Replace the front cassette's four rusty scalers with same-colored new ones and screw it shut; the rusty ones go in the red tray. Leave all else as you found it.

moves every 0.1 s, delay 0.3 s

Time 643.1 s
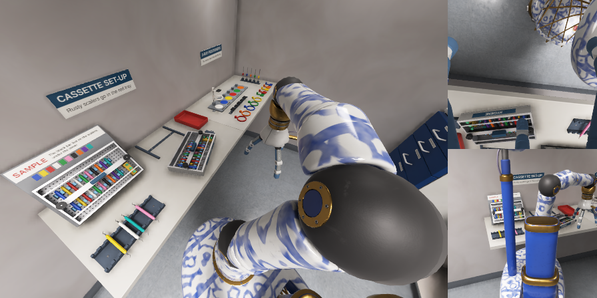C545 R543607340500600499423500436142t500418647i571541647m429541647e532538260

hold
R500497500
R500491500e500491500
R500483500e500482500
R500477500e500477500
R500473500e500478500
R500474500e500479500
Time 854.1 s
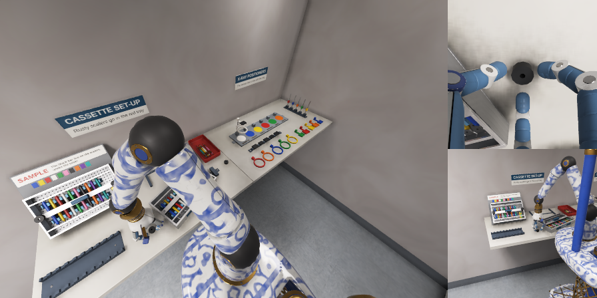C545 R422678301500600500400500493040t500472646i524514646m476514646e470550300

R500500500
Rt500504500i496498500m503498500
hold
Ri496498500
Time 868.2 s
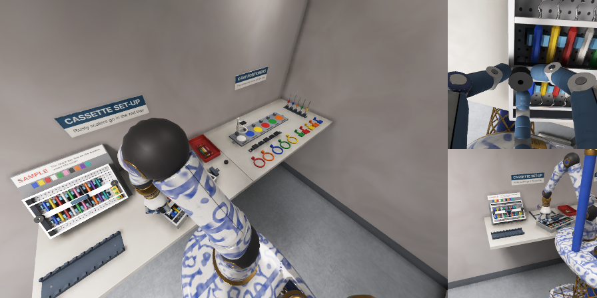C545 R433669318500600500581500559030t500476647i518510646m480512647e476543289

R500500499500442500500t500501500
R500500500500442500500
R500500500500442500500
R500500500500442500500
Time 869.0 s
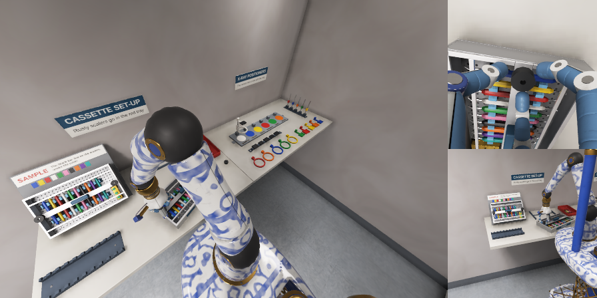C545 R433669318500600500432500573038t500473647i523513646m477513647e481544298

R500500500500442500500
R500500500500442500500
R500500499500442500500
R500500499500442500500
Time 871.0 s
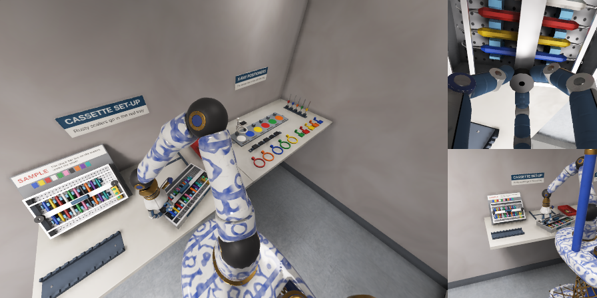C545 R433670317500600500550500413022t500481646i516508646m484509646e491551320

R500499500500558500500
R500499500500558500500m519487488
R500499500500558500500
R500499500500559500500
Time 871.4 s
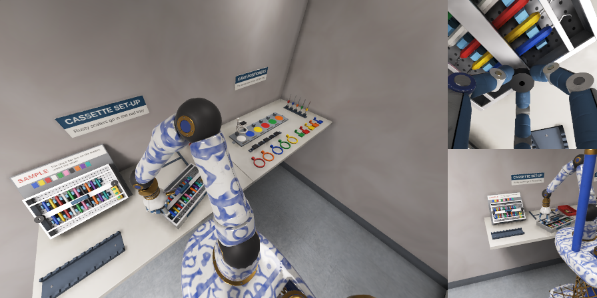C545 R433670317500600500470500404022t500481646i516508646m484510646e488547312

R501499501500558500500
R501500501499558500500i479490488m518486488
R500499501499558500500
R500499501500559500500
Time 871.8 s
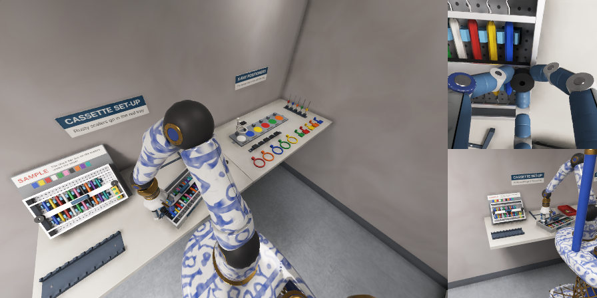C545 R433670318500600500409500459022t500481646i517508646m484510646e484545305

R500499501500558500500
R501499501500558500500
R501499501500558500500
R501499501500559500500
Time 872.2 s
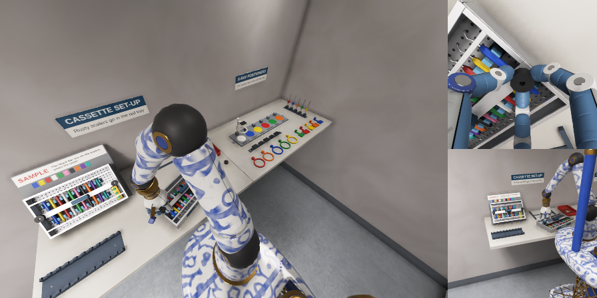C545 R433670318500600500409500541022t500481646i516509646m484509646e481544300

R501499501500558500500
R501499501500558500500
R501499501500558500500
R501499501500558500500e497500492
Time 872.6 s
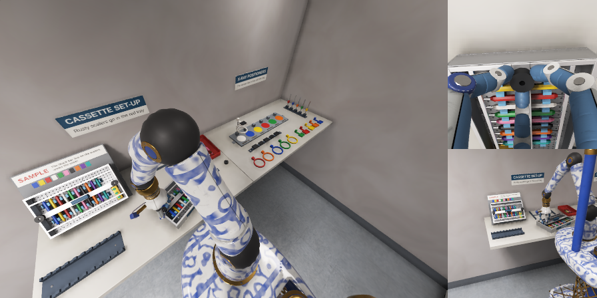C545 R433670318500600500470500595022t500481646i516509646m484509646e479544296

R501499501500558500500
R501499501500559500500
R501499501500559500500t500518491i480491489m518487489
R501499501500558500500
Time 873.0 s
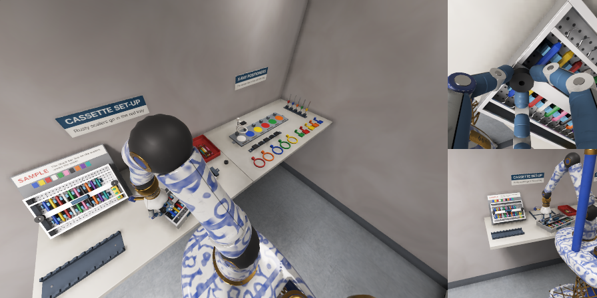C545 R433670318500600500551500586022t500481646i516509646m484509646e476544292

R501499501500554500500t500514494i485493492m514490492
R501499501500534500500t500505498i496497498m506497497
R501500500501508500500t500499500i501499500m501501500
R500500500501477499500t500499500i502500500m500501500
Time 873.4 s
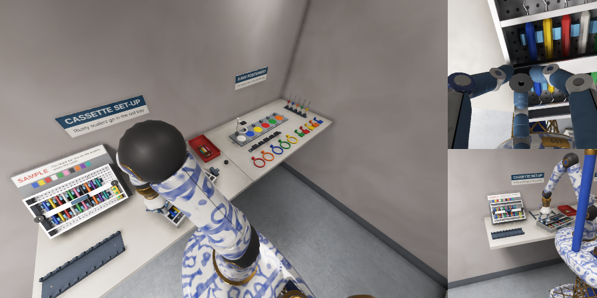C545 R433670318500600499598500518022t500481647i515509646m483508646e474544287

R500500500500454499500t500498500i502500500
R500500501500443500500t500498499i502500499m499501499
R500500500500441500500t500495499i506502500m497503499
R500500500500442500500i506503500m496505499
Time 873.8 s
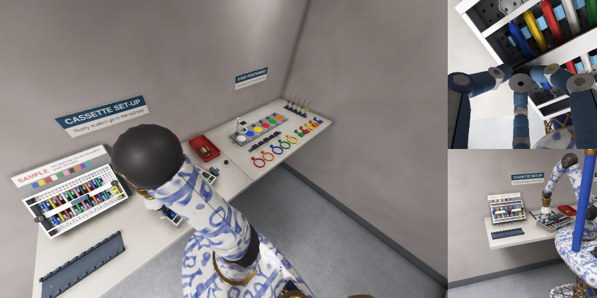C545 R433670318500600500600500501025t500478647i516510646m481509647e473544286

R500500500500442500500t500497500m497504500
R500499500500442500500i502502501m498502501
R500499499500442500500
R500500500500442500500
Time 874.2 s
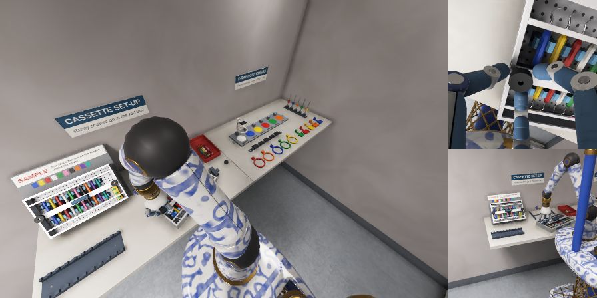C545 R433670318500600500566500575034t500474646i521511646m478511646e476544290

R500500500500442500500
R500500500500442500500
R500500500500442500500
R500500500500442500500
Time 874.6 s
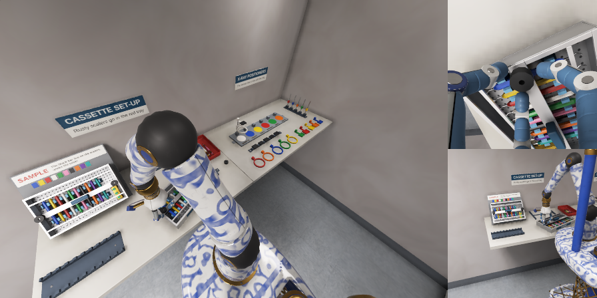C545 R433670318500600500488500599038t500473646i523513647m476513647e478544295

R500500500500442500500
R500500499500442500500
R500500499500442500500
R500500500501442500500
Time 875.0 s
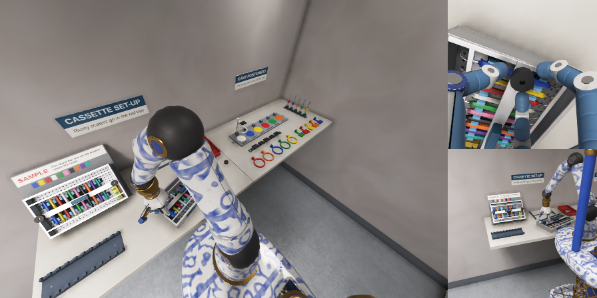C545 R433670318500600500418500557038t500473646i523513647m476513647e481544299

R500500500501443500500e508504516
R500500500500442500500
R501500500500442500500
R500500500500442500500
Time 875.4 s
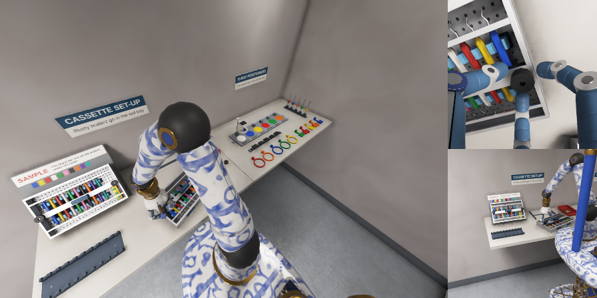C545 R433670318500600500403500477038t500473646i523513647m476513647e483545304

R500500499500443500500t500502500i497498500m503499500
R500500500500442500500t500504500i495497500m505498500
R500500500500442500500m505498500
R500500500500442500500t500504501i495497500m505497500
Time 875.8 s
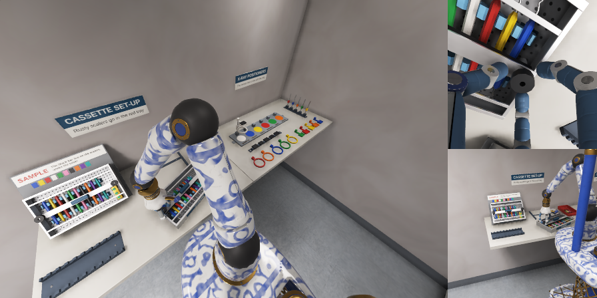C545 R433670318500600500453500412038t500473646i523513647m476513647e487547311

R500500500500446500500t500504501i495497500m505497500
R500500500500465500500t500505500i495497500m505497500
Rt500506500i499499500m501500500
R500500500500498501500t500507497i492494496m509495496
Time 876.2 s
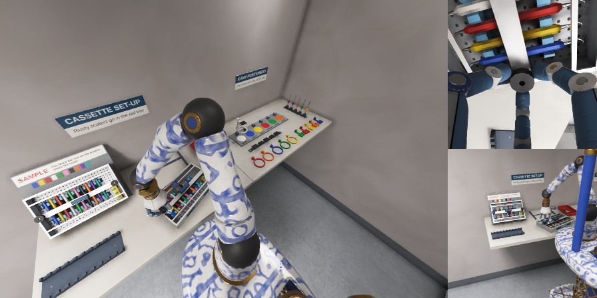C545 R433670318500600500534500406028t500477646i518511647m481511647e491550319

Rt500513493i483489490m517491490
Rt500517490i477485484m523487485
R500500499500504500500t500514493i482488489m519490489
R500499500500524500500t500511495i485489491m516492492
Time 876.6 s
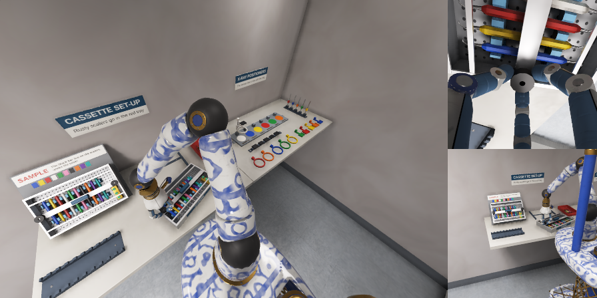C545 R433670318500600500561500421024t500480648i517511648m483510647e492552321

R500499500500545499500i485490491
R500499500500556499500t500513494i483490490m516491491
R501499500500558500500t500515493i480490489m518489490
R501499500500559500500t500516492i478489487m520488488
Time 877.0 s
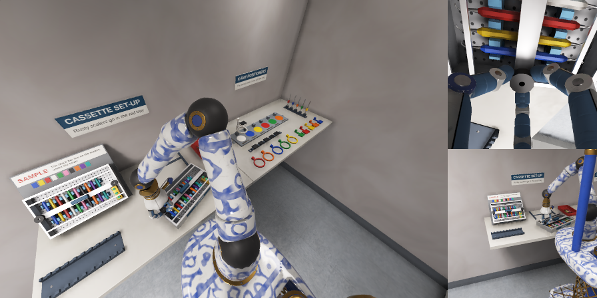C545 R433670318500600500550500414022t500481646i516509647m484509646e491551320

R501499500500558500500t500517492i477488486m521487487
R501499500500558500500
R501499500500558500500i478487486
R501499500500559500500
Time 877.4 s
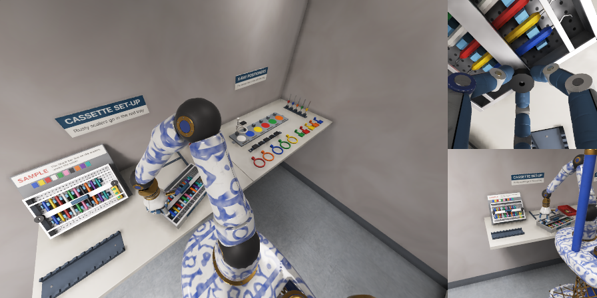C545 R433670318500600500470500404022t500481646i516509647m484509646e488547312

R501499500500559500500
R501499500499558500500
R501499500499558500500
R501499500500558500500
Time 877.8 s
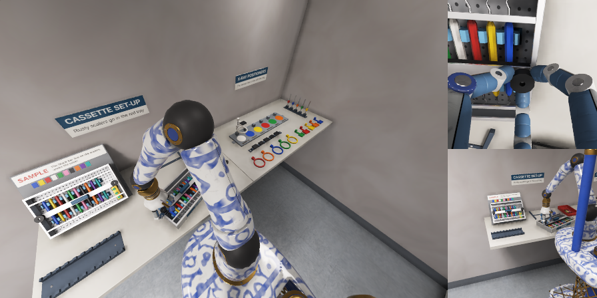C545 R433670318500600500409500459021t500481646i516510647m484510646e484545305

R500499500500558500500
R500499500500558500500
R500499500500558500500
R500499500500559500500
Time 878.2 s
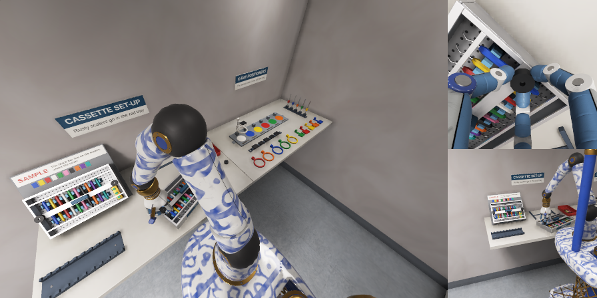C545 R433670318500600500409500541021t500481646i516509647m484510646e481544300

R500499500500559500500
R500499500500558500500
R500499500500558501500
R500499501500558501500e497500493
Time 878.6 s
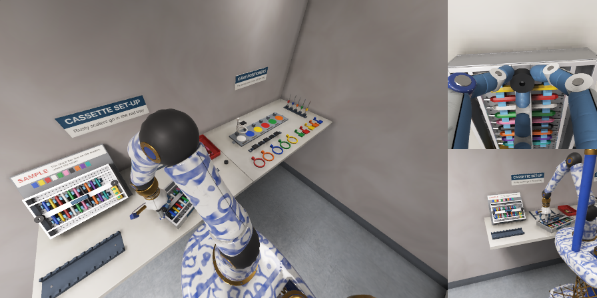C545 R433670317500600500470500596021t500481646i516509647m485510646e478544295

R500499501500558500500
R500499501500558500500i477489486
R500499501500558500500
R500499501500558500500
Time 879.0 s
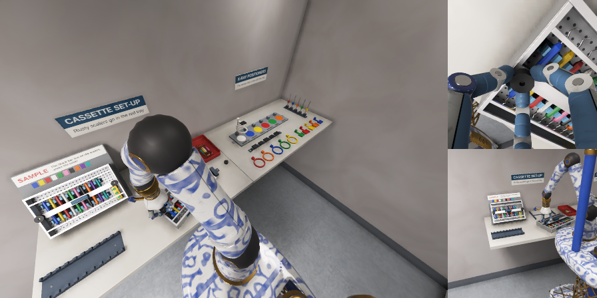C545 R433670318500600500552500586021t500481646i516509647m484509646e476544291

R500499501500554500500t500513494i483491491m517491491
R501499501500534500500t500504498i494497497m506497497
R501499501500508500500t500499500i501500500m500501500
R501499501501478500500t500499500m499500500
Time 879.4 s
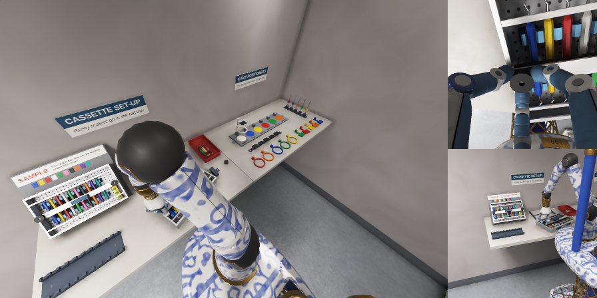C545 R433670318500600500598500518021t500481646i515510646m484509646e473544287

R501499500501454500500t500499500i502501500m499501500
R501500500500443500500t500498500i502501500m499501500
R500500500500441500500t500495499i506503499m496504499
R500500500500442500500t500494499
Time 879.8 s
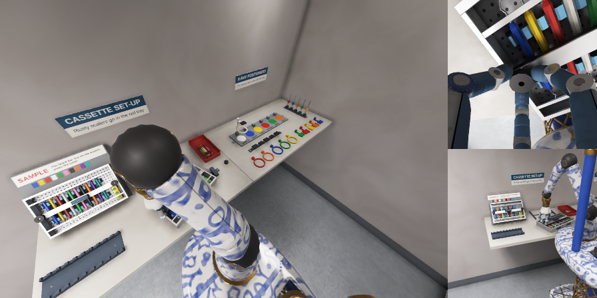C545 R433670318500600500600500501025t500479647i517511647m481510647e473544286

R500499499500442500500t500496500i504502500
R500499500500442500500t500499500m498501500
R500500500500442500500
R500500500500442500500i501500500
